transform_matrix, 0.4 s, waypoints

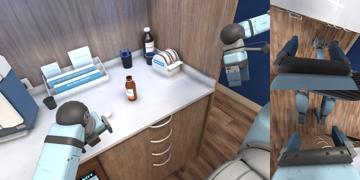R 307 -98 1143, -52 15 -84, -23 92 31, 94. L 413 459 1099, 28 -14 -95, 8 -98 17, 94. Camera 45 447 1533, 72 -31 -62, -48 -87 -12
right matrix: -0.821 -0.230 -0.522 0.307 -0.356 0.922 0.154 -0.098 0.446 0.312 -0.839 1.143; gripper: 0.094
left matrix: 0.955 0.084 0.284 0.413 0.127 -0.983 -0.136 0.459 0.268 0.166 -0.949 1.099; gripper: 0.094

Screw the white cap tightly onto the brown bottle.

right matrix: -0.639 0.088 -0.764 0.257 -0.437 0.776 0.455 -0.054 0.633 0.625 -0.457 1.071
left matrix: 0.883 0.180 0.434 0.403 0.273 -0.948 -0.163 0.464 0.382 0.263 -0.886 1.049
